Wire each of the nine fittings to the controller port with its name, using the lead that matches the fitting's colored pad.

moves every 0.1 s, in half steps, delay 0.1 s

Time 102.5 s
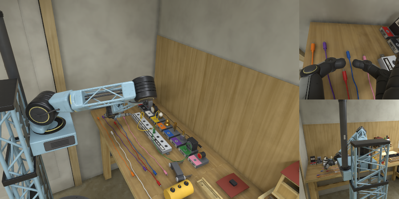C529 R436725594491563577595483525016t500479658i530625657m500518660r470624657e498608473

R513548532
R510548527500502500500
R508544518
R506540512
R503532505
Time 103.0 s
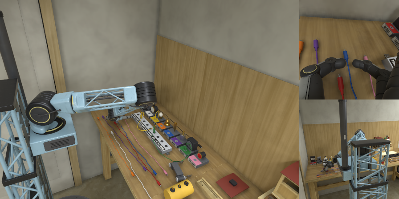C529 R438737601492563577596483524016t500479658i530625657m500518660r470624657e499619478

R500526500
hold
R500506500
hold
hold
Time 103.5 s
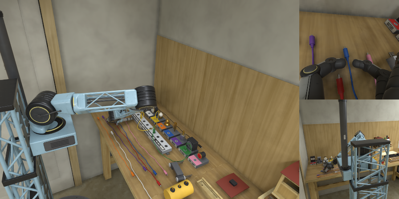C529 R438741601491564577596484524015t500480657i530625657m500518660r470624657e499622478

Rt500503500m500497500
Rt500504500m500495500
hold
Rt500504500m500495500
Rt500504500m500495500
Rm500495500
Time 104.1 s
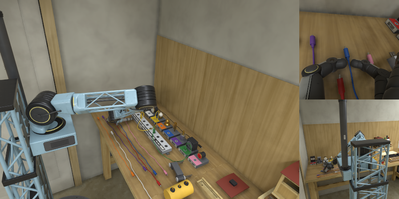C529 R438741601491564577596484524006t500483658i530625657m500513660r470624657e499622479

Rt500504500m500495500
Rt500504500
Rt500504500m500495500
Rt500505500m500495500
Rt500502499i500499501m500496498
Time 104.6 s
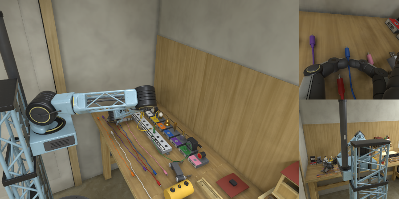C529 R438741601491564577596484524000t500487658i530625657m500507661r470624657e499622479

Rt500504498i500497503m500494496r500497502
Ri500496503m500494496r500496504
Rt500504498m500493496r500495504
R504500501t500505497i500498502m500492495r500495504
R504492501i500496503r500498501
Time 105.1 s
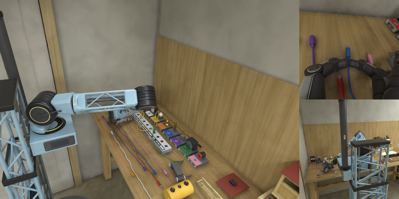C529 R438741601491564577596484524000t500488658i530620660m500506661r470620661e499622479

R502486500t500506497i500495504m500491494r500502498
R498480500i500498501m500490494r500504497
R500472500t500507496i500503497m500489493r500504497
R500462500i500504496r500502498
R500450500i500503498m500488492r500499501
